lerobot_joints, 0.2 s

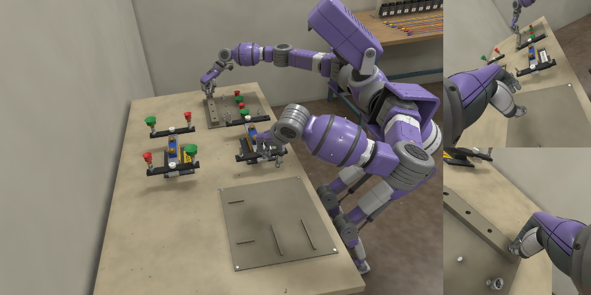R joints 119 59 -87 39 112 -54 -38, 640 -535 49, 6 1 -100, 98 18 6, 0, tips 15 36 124, 16 56 126, 7 44 70, -10 40 62. L joints 135 65 -81 94 118 -79 -35, 506 247 196, 0 0 -100, -38 93 0, 42, tips 15 -18 124, 24 -75 126, 6 -75 125, -10 -40 66. Torso joints 346. Base. Camera 706 982 825, -5 -80 -60, -99 13 -9
{"right_j1.pos": 118.9, "right_j2.pos": 58.9, "right_j3.pos": -87.1, "right_j4.pos": 39.1, "right_j5.pos": 112.3, "right_j6.pos": -54.4, "right_j7.pos": -38.0, "right_grip.pos": 0, "right_thumb_x.pos": 14.7, "right_thumb_y.pos": 36.4, "right_thumb_z.pos": 124.5, "right_index_x.pos": 15.9, "right_index_y.pos": 56.4, "right_index_z.pos": 125.7, "right_middle_x.pos": 6.6, "right_middle_y.pos": 43.9, "right_middle_z.pos": 70.3, "right_ring_x.pos": -9.9, "right_ring_y.pos": 40.3, "right_ring_z.pos": 62.0, "left_j1.pos": 134.8, "left_j2.pos": 65.0, "left_j3.pos": -81.4, "left_j4.pos": 94.4, "left_j5.pos": 118.5, "left_j6.pos": -79.2, "left_j7.pos": -35.2, "left_grip.pos": 44, "left_thumb_x.pos": 15.2, "left_thumb_y.pos": -18.4, "left_thumb_z.pos": 124.4, "left_index_x.pos": 24.2, "left_index_y.pos": -75.3, "left_index_z.pos": 125.6, "left_middle_x.pos": 6.2, "left_middle_y.pos": -75.1, "left_middle_z.pos": 125.3, "left_ring_x.pos": -9.9, "left_ring_y.pos": -40.1, "left_ring_z.pos": 65.7, "t1.pos": 345.7, "forward.pos": 0.0, "left.pos": 0.0, "turn_left.pos": 0.0}

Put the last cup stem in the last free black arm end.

{"right_j1.pos": 119.1, "right_j2.pos": 59.0, "right_j3.pos": -87.1, "right_j4.pos": 39.2, "right_j5.pos": 112.2, "right_j6.pos": -54.5, "right_j7.pos": -37.8, "right_grip.pos": 0, "right_thumb_x.pos": 15.2, "right_thumb_y.pos": 45.8, "right_thumb_z.pos": 121.7, "right_index_x.pos": 17.0, "right_index_y.pos": 47.5, "right_index_z.pos": 122.8, "right_middle_x.pos": 6.6, "right_middle_y.pos": 43.9, "right_middle_z.pos": 67.3, "right_ring_x.pos": -9.9, "right_ring_y.pos": 40.3, "right_ring_z.pos": 59.0, "left_j1.pos": 134.8, "left_j2.pos": 65.0, "left_j3.pos": -81.4, "left_j4.pos": 94.4, "left_j5.pos": 118.5, "left_j6.pos": -79.2, "left_j7.pos": -35.2, "left_grip.pos": 43, "left_thumb_x.pos": 15.1, "left_thumb_y.pos": -18.6, "left_thumb_z.pos": 124.3, "left_index_x.pos": 24.2, "left_index_y.pos": -75.2, "left_index_z.pos": 125.6, "left_middle_x.pos": 6.1, "left_middle_y.pos": -74.9, "left_middle_z.pos": 125.4, "left_ring_x.pos": -9.9, "left_ring_y.pos": -39.9, "left_ring_z.pos": 65.7, "t1.pos": 345.8, "forward.pos": -0.2, "left.pos": 0.1, "turn_left.pos": 0.0}
